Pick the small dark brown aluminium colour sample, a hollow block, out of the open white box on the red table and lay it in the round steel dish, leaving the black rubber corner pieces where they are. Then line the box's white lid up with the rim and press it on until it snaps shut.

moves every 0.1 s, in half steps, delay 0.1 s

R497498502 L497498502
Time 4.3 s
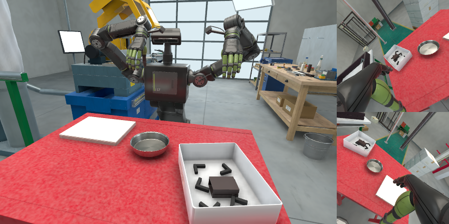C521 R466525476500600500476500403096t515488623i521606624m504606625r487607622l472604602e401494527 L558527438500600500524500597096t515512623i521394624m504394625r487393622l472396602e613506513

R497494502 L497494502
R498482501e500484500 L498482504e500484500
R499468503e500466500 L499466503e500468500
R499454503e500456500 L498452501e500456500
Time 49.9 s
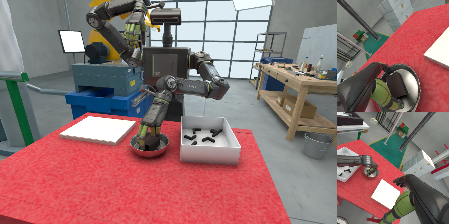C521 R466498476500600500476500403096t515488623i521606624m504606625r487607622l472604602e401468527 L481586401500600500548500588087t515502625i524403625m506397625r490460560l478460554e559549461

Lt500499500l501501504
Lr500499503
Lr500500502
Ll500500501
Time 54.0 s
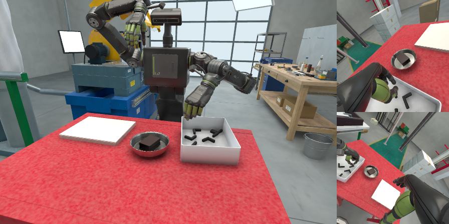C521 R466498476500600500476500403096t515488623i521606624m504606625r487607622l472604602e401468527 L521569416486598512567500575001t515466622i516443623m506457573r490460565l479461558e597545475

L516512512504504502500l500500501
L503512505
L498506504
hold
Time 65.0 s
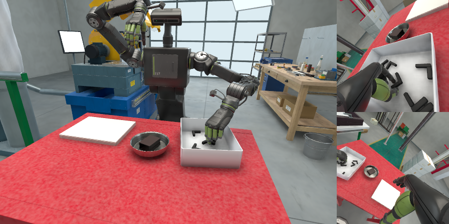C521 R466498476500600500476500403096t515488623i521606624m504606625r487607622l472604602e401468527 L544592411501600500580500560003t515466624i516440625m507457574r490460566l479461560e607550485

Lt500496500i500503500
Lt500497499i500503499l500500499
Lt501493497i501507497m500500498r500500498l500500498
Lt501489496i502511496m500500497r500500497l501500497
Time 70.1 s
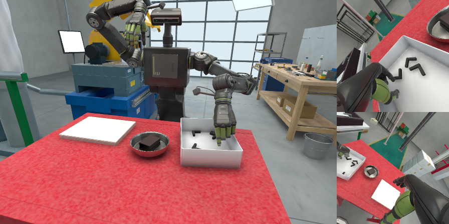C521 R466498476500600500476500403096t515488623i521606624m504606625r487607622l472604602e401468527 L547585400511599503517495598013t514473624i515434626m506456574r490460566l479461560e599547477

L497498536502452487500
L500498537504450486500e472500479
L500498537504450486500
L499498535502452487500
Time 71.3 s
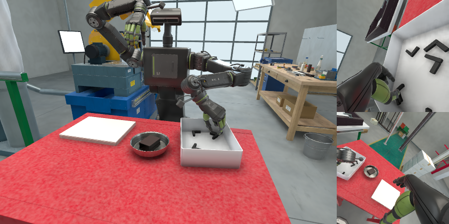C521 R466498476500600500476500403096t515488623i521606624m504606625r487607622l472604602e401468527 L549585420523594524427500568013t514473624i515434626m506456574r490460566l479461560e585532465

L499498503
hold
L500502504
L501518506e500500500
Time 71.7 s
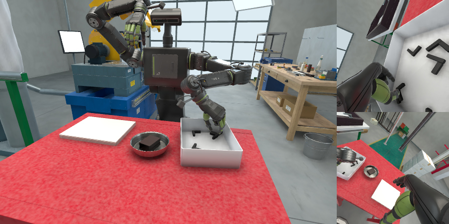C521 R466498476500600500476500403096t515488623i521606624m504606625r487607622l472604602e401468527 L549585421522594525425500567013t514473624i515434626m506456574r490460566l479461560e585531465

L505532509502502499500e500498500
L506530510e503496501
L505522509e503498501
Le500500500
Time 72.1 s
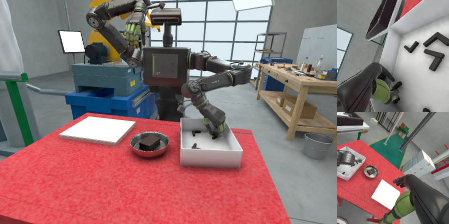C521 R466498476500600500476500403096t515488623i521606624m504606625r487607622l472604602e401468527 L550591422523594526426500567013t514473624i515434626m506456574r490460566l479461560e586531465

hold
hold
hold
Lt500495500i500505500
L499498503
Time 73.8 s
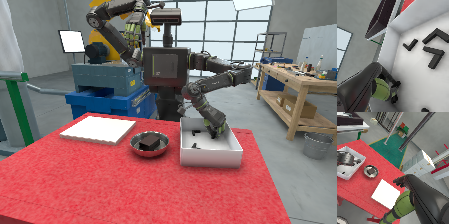C521 R466498476500600500476500403096t515488623i521606624m504606625r487607622l472604602e401468527 L550593423523594526426499567000t515465624i516444626m506456571r490460563l479461556e586531465

Lm500500497r500499498
L498496501
L497492499
L496488493499498498500e490486494
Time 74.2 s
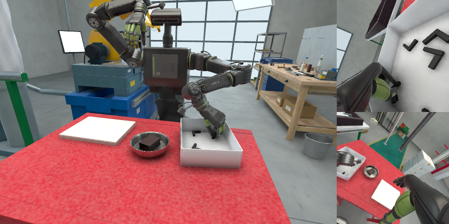C521 R466498476500600500476500403096t515488623i521606624m504606625r487607622l472604602e401468527 L550592422523594526426499567000t515465624i516444626m506456567r490459560l479460554e586531465

L496484484497492499500e480476489
L493484476498486501500e474472487
L494490469498480501500e466478485
L496494461497472502500e457482481
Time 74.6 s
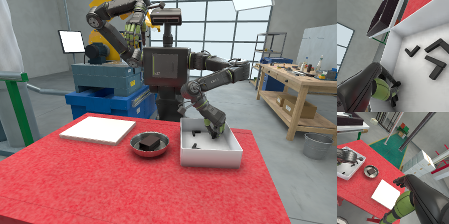C521 R466498476500600500476500403096t515488623i521606624m504606625r487607622l472604602e401468527 L549590418521594527421500562000t515465624i516444626m506456567r490459560l479460554e582527463

L497496458497468502500e452488481
L497494458497468502500i501506498r500499499l500500499e449496483
L497494458494470501500t501494498i501507498
L497498463496472500500t501492497i501508497m500500498r500499498l500499498
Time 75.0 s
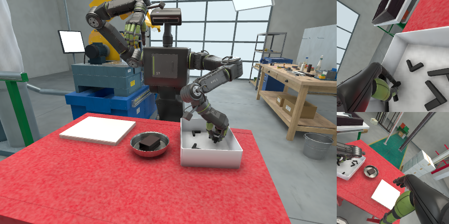C521 R466498476500600500476500403096t515488623i521606624m504606625r487607622l472604602e401468527 L548589408513595529409500541000t515465624i517444626m506456567r490459560l479460554e572524460

L498504471497478502500t501491497i501509497r500499498
L499510482498486501500t501495499i500505498
L501510493497494499500
L500508500497498499500m500500501r500500501l500500501
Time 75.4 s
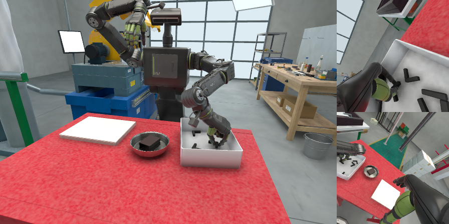C521 R466498476500600500476500403096t515488623i521606624m504606625r487607622l472604602e401468527 L548591402508595529404500528000t515465624i516444625m507456565r490458558l478459552e563527458

L500506504
hold
hold
Li501505499m500500501l501501501
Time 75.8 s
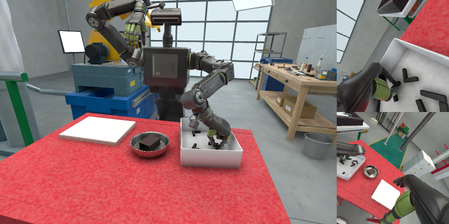C521 R466498476500600500476500403096t515488623i521606624m504606625r487607622l472604602e401468527 L548592402508596528404501527000t515465624i516444625m507456566r490458559l478459553e562528458

Lt500498499i500502499
Lt500501500i500500499m500500499l500499500
Lt500503500i500498500m500500499l499499499
L499496503t500504500i499496500
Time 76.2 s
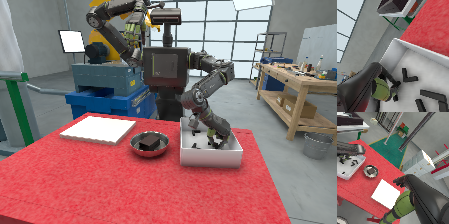C521 R466498476500600500476500403096t515488623i521606624m504606625r487607622l472604602e401468527 L548592402508596528404501527002t515466624i516443625m507456566r490458559l478459554e562528458

Lt500508500i499490500m500500502r500500502l500501501
Lt500505500i499492500r500500503l501501503
Lm500500502r499500503l500500503
Lm500500502l500500503
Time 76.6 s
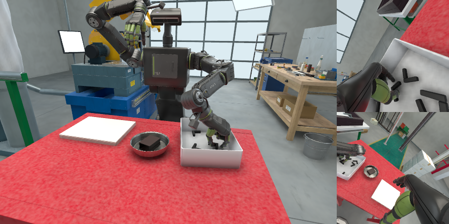C521 R466498476500600500476500403096t515488623i521606624m504606625r487607622l472604602e401468527 L548592402508596528404501527013t515473624i515434625m507456568r490458561l478460555e562528458

Lm500500502r500500502
Lm500500502r500500502
Lm500500502l501500501
Lm500500502r500501501
Lm499500502r500501501
L500488500m499500502l500501501
L498474497m500500502r500501501
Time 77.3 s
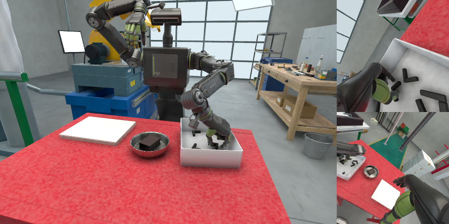C521 R466498476500600500476500403096t515488623i521606624m504606625r487607622l472604602e401468527 L548592402508596528404501528013t515473624i515434625m507456571r490459564l479460558e562528458

L495454491m500500502
L492438491m500500502r500501501l501501501
L491442496499514503500
L491464505499536505500e539470508
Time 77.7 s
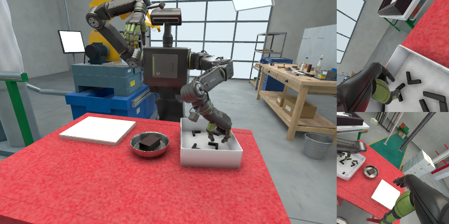C521 R466498476500600500476500403096t515488623i521606624m504606625r487607622l472604602e401468527 L547584400508596528404500528013t515473624i515433625m506456574r490460565l478461559e561524457

L494480513495548507500e561470514
L492484518494552510500
L490484519496552509500
L489486518496552509500
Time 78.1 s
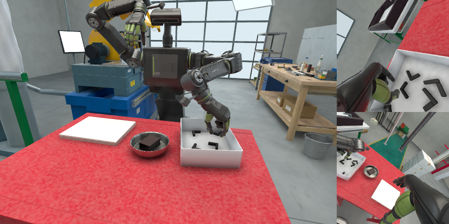C521 R466498476500600500476500403096t515488623i521606624m504606625r487607622l472604602e401468527 L545578402511597522418497557013t515473624i515433625m506456574r490460566l479461560e572518460

L489486518496552509500
L490486519496552509500
L490484519496552509500
L490484519495552512500e555496531
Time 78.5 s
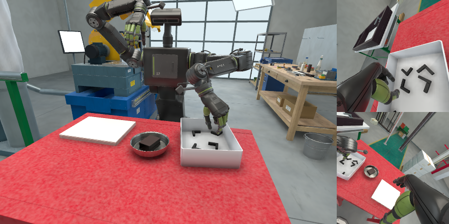C521 R466498476500600500476500403096t515488623i521606624m504606625r487607622l472604602e401468527 L543576405512598515447494584013t515473624i515433625m506456574r490460566l479461560e585516465

L490486519495552512500e550496531
L490488519496552509500
L492486518496552509500
L492486518496550509500
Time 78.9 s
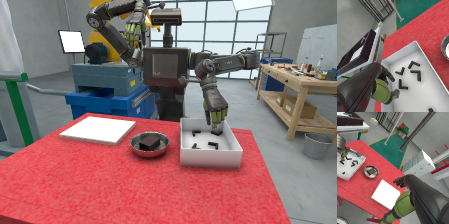C521 R466498476500600500476500403096t515488623i521606624m504606625r487607622l472604602e401468527 L541573408509599507484494599013t515473624i515433625m506456574r490460566l479461560e597516472

L490486519496552509500
L489486518496552509500
L491486517496544509500
L494488513497536506500
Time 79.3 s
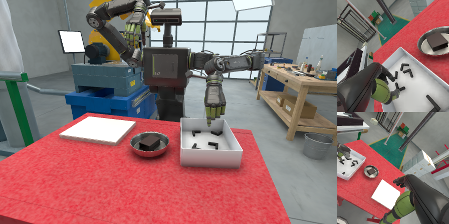C521 R466498476500600500476500403096t515488623i521606624m504606625r487607622l472604602e401468527 L539570412504600502523497597013t515473624i515433625m506456574r490460566l479461560e606518479

L496494509498522504500
L498496504499508503500
hold
hold
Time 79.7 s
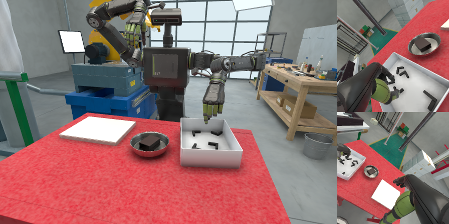C521 R466498476500600500476500403096t515488623i521606624m504606625r487607622l472604602e401468527 L538569413500600500540500592013t515473624i515433625m506456574r490460566l479461560e609519482

hold
Lt506497500i500496501m500500502
Lt530483496i499475499m499500516r500501508l500500502
Lt547465483i501448490m497469546r498488538l499499517
Lt543449467i510435475m496416541r493443553l492475541
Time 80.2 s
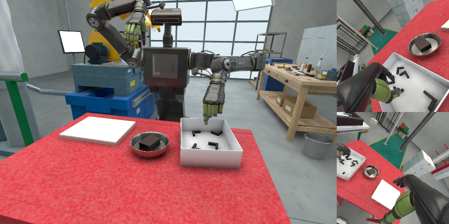C521 R466498476500600500476500403096t515488623i521606624m504606625r487607622l472604602e401468527 L538569413500600500540500592012t526468624i515425626m506457580r490461568l479461560e609519482

Lt515444457i509455476m499397508r493401523l481432533
Lt494457465i509479484m501428483r495412491l482420504
Lt492479482i504493493r500462486l489452490
Li501500501m501493493r500492494l499486492
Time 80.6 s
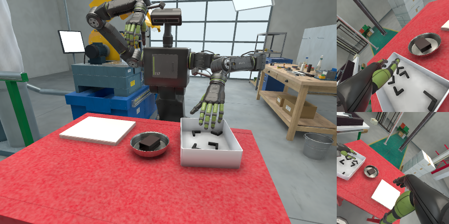C521 R466498476500600500476500403096t515488623i521606624m504606625r487607622l472604602e401468527 L538569413500600500540500592032t566405580i524362602m504356611r483370610l462399601e609519482

Lt499509508i494524519m499522514r501511508l500499500
Lt491523514i490557528m499571516r502552515l502518509
Lt480536512i492575521m501598483r506589489l511559505
Lt468542499i498565505m503574454r506578456l516573475
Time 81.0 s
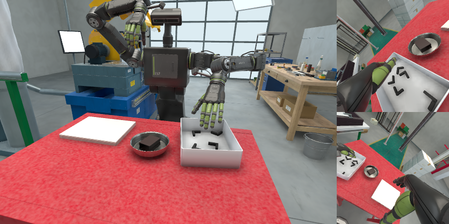C521 R466498476500600500476500403096t515488623i521606624m504606625r487607622l472604602e401468527 L538569413500600500540500592010t558409585i519386620m503382623r484382616l461389596e609519482

Lt472534494m502531458r508538452l512551459
Lt481521492m501506482r502506473l508516466
Lt491509496i501506498m500501493r500501491
Lt497502497i500503499r500501495l501500495
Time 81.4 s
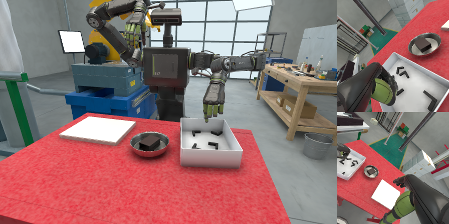C521 R466498476500600500476500403096t515488623i521606624m504606625r487607622l472604602e401468527 L538569413500600500540500592000t525453584i517448626m506456578r490459571l477462564e609519482

L500498504502508499500t498501498i500502500m500500497
L503500510506518499500t499501499e501496502
L511502515512532498500e501496502
L515502519517544497500e501498502
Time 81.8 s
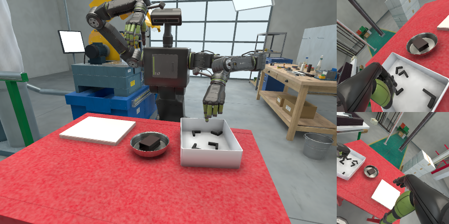C521 R466498476500600500476500403096t515488623i521606624m504606625r487607622l472604602e401468527 L538570414501600502546498589000t521456580i517452624m506456574r490460566l478462560e609518482

L516502521520552498500
L515502522521554497500
L515504522521554497500
L515506522521554497500
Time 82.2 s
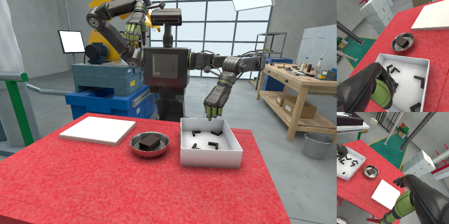C521 R466498476500600500476500403096t515488623i521606624m504606625r487607622l472604602e401468527 L543571418506599515574485566000t521456580i517453624m506456574r490460566l478462560e609519482

L515504522520556498500
L515504522519554496500
L515504522520554495500
L515504522520554495500
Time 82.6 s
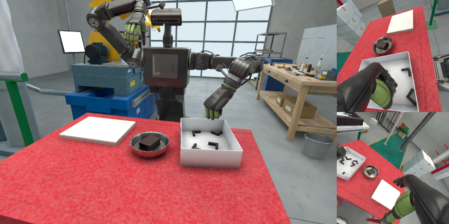C521 R466498476500600500476500403096t515488623i521606624m504606625r487607622l472604602e401468527 L547572422517595526593476528000t521456580i517454624m506456574r490460566l478462560e603520477

L515504522521554497500e460502470
Re501500497 L515506522521554497500e457498469
L513512523519548496500
L514522524514538497500
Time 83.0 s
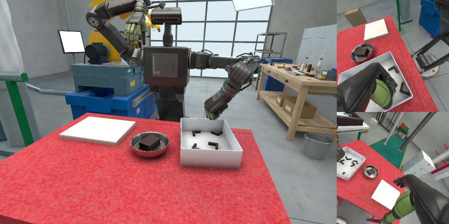C521 R466498476500600500476500403096t515488623i521606624m504606625r487607622l472604602e401467527 L551573427530590531595473485000t521456580i517454624m506456574r490460566l478462560e595521470

L512534521508524498500
L512550516
L508550514
L506538510
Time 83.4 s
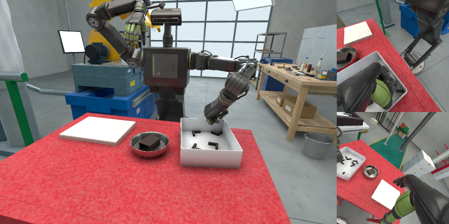C521 R466498476500600500476500403096t515488623i521606624m504606625r487607622l472604602e401468527 L554581431538587530590473465000t521456580i517454624m506456574r490460566l478462560e593525469

L502522508
hold
hold
hold
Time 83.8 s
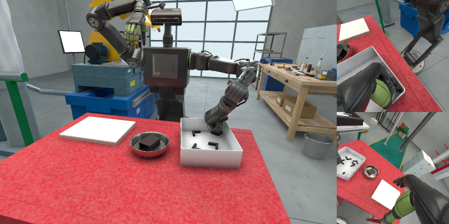C521 R466498476500600500476500403096t515488623i521606624m504606625r487607622l472604602e401468527 L555587432538587531590473465000t521456580i517454624m506456574r490460566l478462560e594527469

L499500503
L498510501
L498522501
L497522502
L498516504
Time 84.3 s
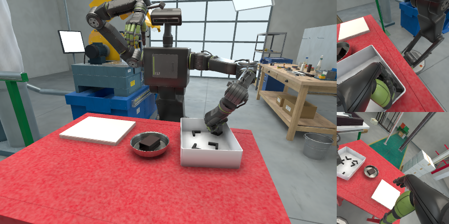C521 R466498476500600500476500403096t515488623i521606624m504606625r487607622l472604602e401468527 L555590432538587530590473465000t521456580i517454624m506456574r490460566l478462560e593528469

L498508504
hold
hold
Li500498501
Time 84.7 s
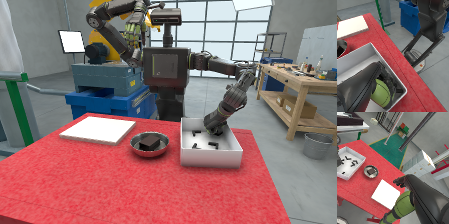C521 R466498476500600500476500403096t515488623i521606624m504606625r487607622l472604602e401468527 L555592432538587530590473465000t521456580i517454624m506456574r490460566l478462560e593530469

L501498502t500499500
L499498498499498503500
L494498494497494506500
L491498489493492511500
L489498485489490513500e506496503
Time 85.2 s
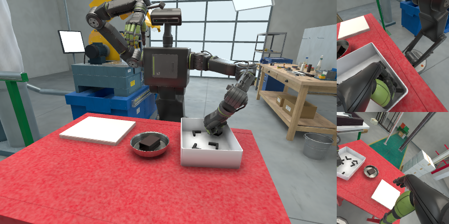C521 R466498476500600500476500403096t515488623i521606624m504606625r487607622l472604602e401468527 L554592431536588530591474467000t521455580i518452625m506456574r490460566l478462560e593530469

L487496482489488513500
L487496482489488513500
L488498484491490512500
L489496481492490509500t500501500
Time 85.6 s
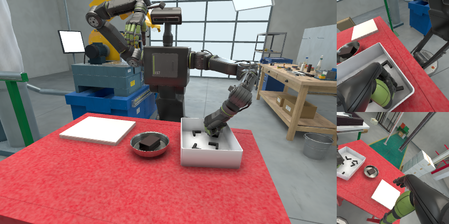C521 R466498476500600500476500403096t515488623i521606624m504606625r487607622l472604602e401467527 L551593427525593526595481476000t521455580i518452625m506456574r490460566l478462560e595529470

L491496480491490508500
L492496482491492508500
L492496486494494506500
L495496491496494505500
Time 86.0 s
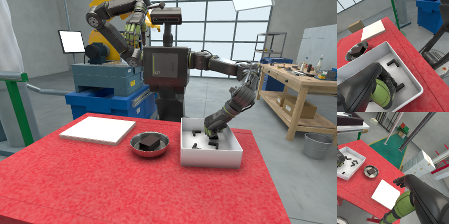C521 R466498476500600500476500403096t515488623i521606624m504606625r487607622l472604602e401467527 L549593422517596521598487484000t521456580i518452625m506456574r490460566l478462560e596530471

L495498496
L498498501
hold
hold
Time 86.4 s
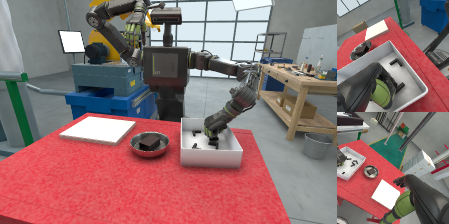C521 R466498476500600500476500403096t515488623i521606624m504606625r487607622l472604602e401467527 L549593420514597520598489487000t521456580i518452625m506456574r490460566l478462560e596531471

L499490505
L498482508
L499470510496492500500
L499458510492484502500
L499450507489478504500
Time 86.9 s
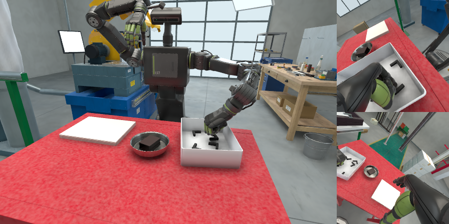C521 R466498476500600500476500403096t515488623i521606624m504606625r487607622l472604602e401467527 L548590421514597519599488489000t521456580i518452625m506456574r490460566l478462560e598529472

L500446504487472505500
L500442504485468506500
L499440507485468506500
L499442505485468506500
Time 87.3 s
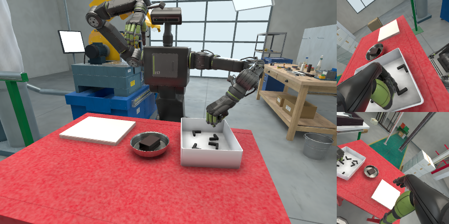C521 R466498476500600500476500403096t515488623i521606624m504606625r487607622l472604602e401467527 L548578422507599512599492511000t521456580i518452625m506456574r490460566l478462560e607526480

L499444505485470506500
L500454504487476505500
L500468504490482503500
L499482503e507490512
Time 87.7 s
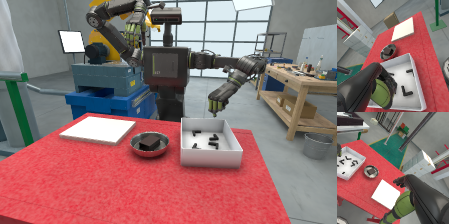C521 R466498476500600500476500403096t515488623i521606624m504606625r487607622l472604602e401467527 L548567422501600502595499532000t521456580i518452625m506456574r490460566l478462560e614523488

hold
L498498501500500500500
hold
Rt514498500i501506498m500509499r499509497l498505497
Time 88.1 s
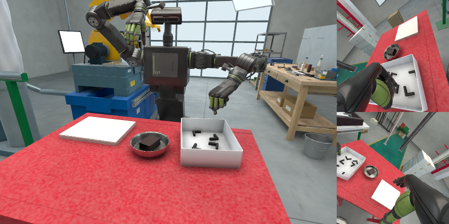C521 R466498476500600500476500403096t515488623i521606624m504606625r487607622l472604602e400467527 L548565422500600500593500536000t521456580i518452625m506456574r490460566l478462560e615522489

Rm500510498l497503498
Rt514499499m500509498l496503498 L498496504
Rt513499499i500503499m500505499l497503498
Rt511500499l497505496
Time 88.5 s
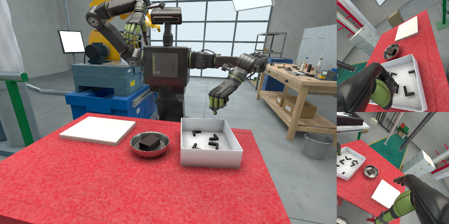C521 R466498476500600500476500403096t529486622i522609623m504616624r487615619l469608600e400467527 L548565422500600500593500536000t521456580i518452625m506456574r490460566l478462560e615522489

Rt511500498m500501500
Rt512500497l499503497
Rt513500497
Rt511500497
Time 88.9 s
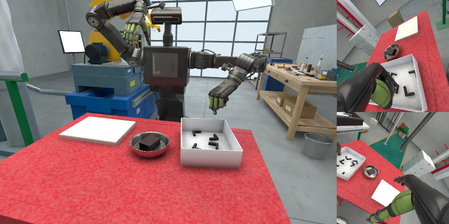C521 R466498476500600500476500403096t544486620i522612622m504619623r487615619l467610598e400467527 L548565422500600500593500536000t521456580i518452625m506456574r490460566l478462560e615522489

Rt511501496
Rt512501496
Rt511501496
Rt509501496
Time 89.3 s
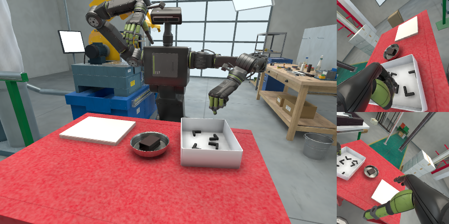C521 R466498476500600500476500403096t560487615i522612622m504619623r487615619l467611598e400467527 L548565422500600500593500536000t521456580i518452625m506456574r490460566l478462560e615522489

Rt512502494
Rt511502494
R496498505t510502494
R497496506t510502494
